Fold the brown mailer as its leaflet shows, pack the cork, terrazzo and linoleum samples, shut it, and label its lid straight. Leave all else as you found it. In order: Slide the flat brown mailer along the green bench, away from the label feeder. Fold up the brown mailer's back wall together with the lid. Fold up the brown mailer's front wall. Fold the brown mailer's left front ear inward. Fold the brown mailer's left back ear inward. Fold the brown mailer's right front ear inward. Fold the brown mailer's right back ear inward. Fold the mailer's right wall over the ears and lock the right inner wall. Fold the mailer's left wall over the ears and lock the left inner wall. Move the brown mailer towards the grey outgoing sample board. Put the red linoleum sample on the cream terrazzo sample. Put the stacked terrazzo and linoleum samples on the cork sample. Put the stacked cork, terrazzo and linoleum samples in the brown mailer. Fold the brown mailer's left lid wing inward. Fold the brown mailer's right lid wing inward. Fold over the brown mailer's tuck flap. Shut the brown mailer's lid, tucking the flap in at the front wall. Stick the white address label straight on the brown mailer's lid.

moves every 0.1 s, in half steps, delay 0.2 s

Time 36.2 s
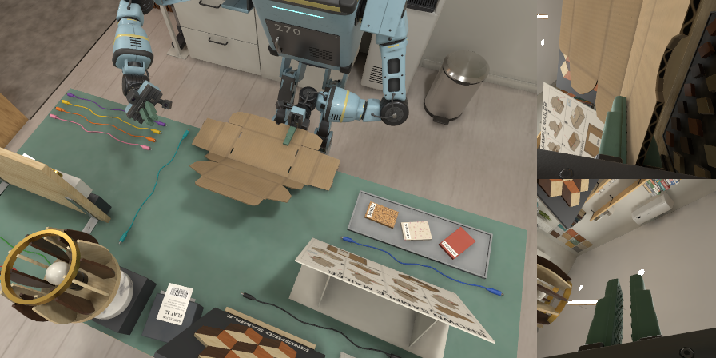C562 R412688395545472415567448553002e386678515 L503761417461500408500600500002e599756450

R483496490506508483495
R484498491506508483500
R484496491506508483508
R484500491506508483500
R486498491504508483492
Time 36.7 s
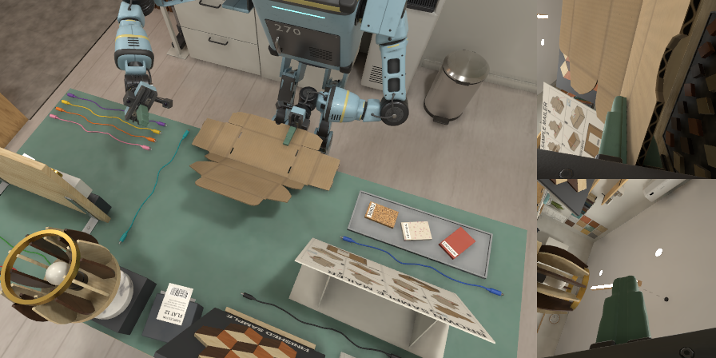C562 R408687393534470411561435545000e386680516 L503761417461500408500600500002e599756450

R486500491506508483500
R486502493506506483504
R485500495503506481500
R484502493505506481500
R484504493506506483500e501496497
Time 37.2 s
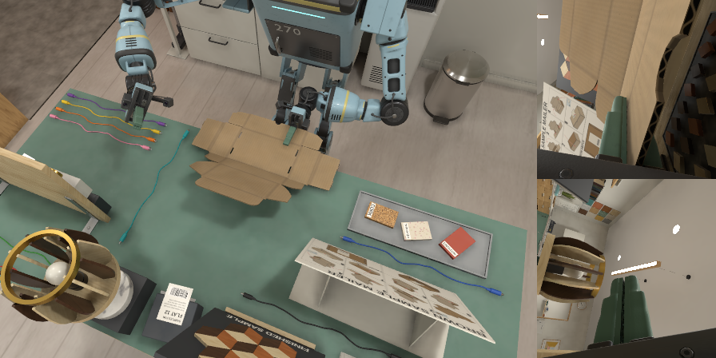C562 R404687390523470407552423537007e385681516 L503761417461500408500600500002e599756450

R487504494506506483500
R487502494506506483500
R487506494506506483500
R488504496506506483500
R488508496506506483503
